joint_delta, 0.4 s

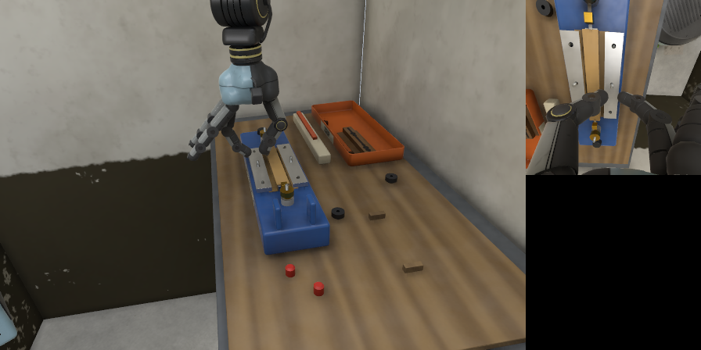R joints 19 32 28 113 -23 40 -121, 649 40 121, 0 0 -100, -81 59 0, 15, tips 0 -21 176, 30 125 157, 0 17 178, -30 124 157. Torso joints 497. Camera 197 -488 455, 57 65 -50, 72 -69 -7

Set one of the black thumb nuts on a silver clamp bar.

R505491506496507513494499t500501500i500499500m500499500r500501500
